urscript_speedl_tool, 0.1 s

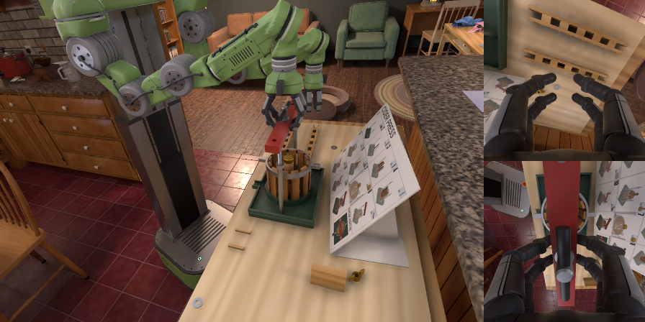R 82 355 665, 0 100 -1, 94 0 -35, 29, tips 18 -22 145, 18 23 146, -18 23 145, -18 -22 146. L 233 478 996, 0 100 0, 7 0 100, 25, tips 18 21 147, 18 -20 146, -18 -20 146, -18 21 147. Base. Camera 668, -6 58 81, 99 11 0

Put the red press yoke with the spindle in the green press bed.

speedl(in_tool([0.100, 0.024, 0.053, 0.00, 0.00, 0.00]), a=5) # right
rq_move(226) # right
set_thumb([0.000, 0.000, 0.000]) # right
set_index([0.000, 0.000, 0.000]) # right
set_middle([0.000, 0.000, 0.000]) # right
set_ring([0.000, 0.000, 0.000]) # right
speedl(in_tool([-0.001, 0.007, 0.001, 0.00, 0.00, 0.00]), a=5) # left
rq_move(205) # left
set_thumb([0.000, 0.000, 0.000]) # left
set_index([0.000, 0.000, 0.000]) # left
set_middle([0.000, 0.000, 0.000]) # left
set_ring([0.000, 0.000, 0.000]) # left
set_base([0.000, 0.000, 0.00])
